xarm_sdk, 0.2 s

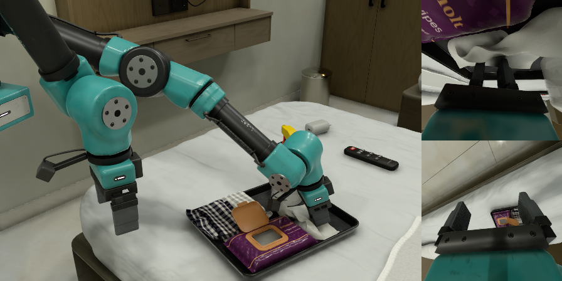R 573 0 734, 0 0 -100, -80 60 0, 94. L 839 424 522, 26 18 -95, -56 83 0, 26. Camera 999 -498 1170, -40 81 -44, 90 43 -2
right.set_servo_cartesian([573.3, 0.2, 734.5, 180.0, 0.0, -126.7])
right.set_gripper_position(850)
left.set_servo_cartesian([839.2, 423.7, 522.1, 179.9, 18.5, -146.1])
left.set_gripper_position(236)

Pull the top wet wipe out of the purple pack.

left.set_servo_cartesian([837.4, 418.8, 521.1, 179.9, 18.5, -140.1])
